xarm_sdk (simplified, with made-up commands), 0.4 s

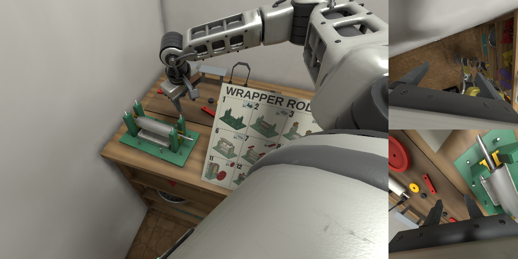R 456 -310 942, 9 -20 -97, -3 98 -21, 52. L 263 307 1148, 0 0 -100, 0 -100 0, 110. Base. Head -40 51. Camera 98 -49 1341, 48 -40 -78, -64 -77 0
right.set_servo_cartesian([456.2, -310.4, 942.3, -168.1, 4.9, -177.5])
right.set_gripper_position(400)
left.set_servo_cartesian([262.9, 306.9, 1148.2, 179.9, 0.0, 0.0])
left.set_gripper_position(850)
base.move(0.0, 0.0, 0.0)
head.move(-40.0, 50.9)

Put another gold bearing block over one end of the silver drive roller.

right.set_servo_cartesian([404.5, -410.9, 926.4, -174.3, 6.3, -203.8])
left.set_servo_cartesian([262.8, 307.1, 1148.5, 180.0, 0.0, 0.0])
base.move(0.0, 0.1, 0.0)
